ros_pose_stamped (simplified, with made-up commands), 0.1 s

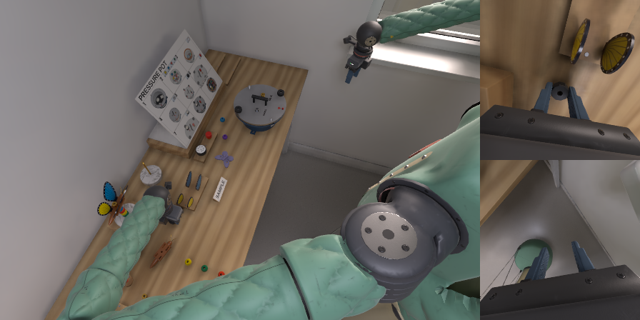R 587 -444 177, 0 1 -100, 13 -99 -1, 45. L 592 501 19, 0 0 -100, -82 -57 0, 30. Base. Camera 126 475 1073, 42 -28 -86, -61 -79 -4
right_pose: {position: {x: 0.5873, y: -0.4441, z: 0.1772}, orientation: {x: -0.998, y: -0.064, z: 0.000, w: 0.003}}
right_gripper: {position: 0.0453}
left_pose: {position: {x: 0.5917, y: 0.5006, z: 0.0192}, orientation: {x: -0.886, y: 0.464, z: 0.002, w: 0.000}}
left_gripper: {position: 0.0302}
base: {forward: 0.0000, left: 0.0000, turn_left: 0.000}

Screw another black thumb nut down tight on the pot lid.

right_pose: {position: {x: 0.5875, y: -0.4440, z: 0.1772}, orientation: {x: -0.998, y: -0.064, z: 0.000, w: 0.003}}
left_pose: {position: {x: 0.5917, y: 0.5006, z: 0.0239}, orientation: {x: -0.886, y: 0.464, z: 0.002, w: 0.000}}
left_gripper: {position: 0.0000}
